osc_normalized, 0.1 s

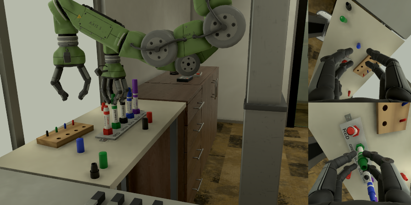R 431 -33 125, 0 0 -100, 96 -27 0, 13, tips 19 -14 147, 18 15 146, -18 15 147, -18 -14 146. L 444 220 204, 0 0 -100, 87 50 0, 31, tips 19 23 147, 18 -24 146, -18 -24 146, -18 24 147. Base. Camera -81 947 398, 32 -91 -25, -94 -33 -2

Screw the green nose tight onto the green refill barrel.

[0.003, 0.001, -0.002, 0.000, 0.001, 0.243, 0.75, 0.000, 0.000, 0.000, 0.000, 0.000, 0.000, 0.000, 0.000, 0.000, 0.000, 0.000, 0.000, 0.000, 0.000, 0.000, 0.000, 0.000, 0.000, 0.50, 0.000, 0.000, 0.000, 0.000, 0.000, 0.000, 0.000, 0.000, 0.000, 0.000, 0.000, 0.000, 0.000, 0.000, 0.000]
